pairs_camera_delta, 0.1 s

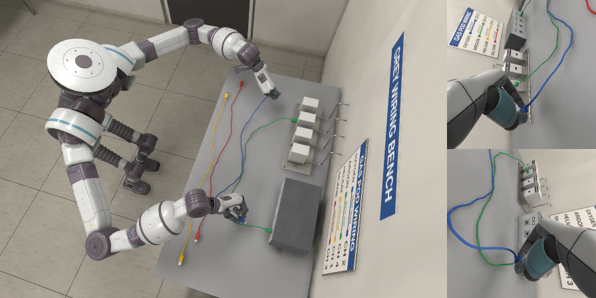R 74 289 1225, 42 74 52, 76 -60 24, 3, tips 21 40 153, 24 72 155, 9 55 79. L 264 -286 1478, 59 22 78, -28 -85 45, 1, tips 21 -44 153, 24 -76 154, 9 -55 79. Base. Camera 1321, -2 -44 -90

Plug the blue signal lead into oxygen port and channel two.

R: position x=+22 y=-22 z=+12 rotation rx=-0.2 ry=-4.1 rz=-8.3 grip=-3 thumb thumb_x=+2 thumb_y=+12 thumb_z=-3 index index_x=+2 index_y=-13 index_z=-5 middle middle_x=+0 middle_y=+0 middle_z=+1 | L: position x=+12 y=+7 z=-3 rotation rx=+0.3 ry=+3.8 rz=+8.6 grip=-1 thumb thumb_x=+1 thumb_y=-13 thumb_z=-4 index index_x=+2 index_y=+12 index_z=-3 middle middle_x=+0 middle_y=+0 middle_z=+0 | base forward=+0 left=+0 turn_left=+0.0
